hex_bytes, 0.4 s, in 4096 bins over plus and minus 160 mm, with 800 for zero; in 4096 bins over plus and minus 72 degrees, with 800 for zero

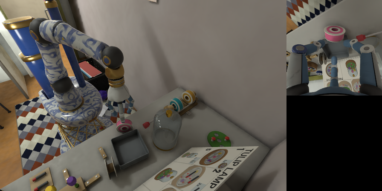R -98 485 393, 4 98 -20, 95 -10 -30, 54, tips 0 -35 146, 30 17 147, -30 18 147. Camera 611, -1 69 73, 100 1 0

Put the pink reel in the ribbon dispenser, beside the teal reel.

87B7E48C880A7F085B9FA800800800800800800800800800
